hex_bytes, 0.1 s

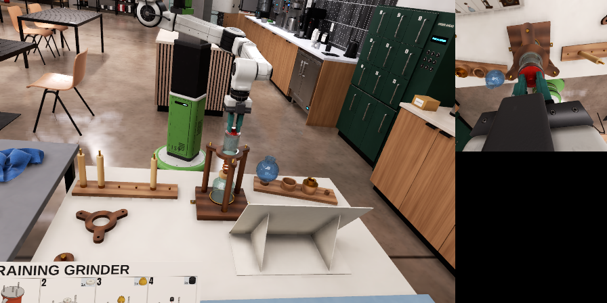R 91 460 1064, 0 100 -1, -98 0 -22, 22. Base. Camera 818, 7 47 88, 99 -15 0

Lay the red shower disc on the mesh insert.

800800800800800800AA4800800800
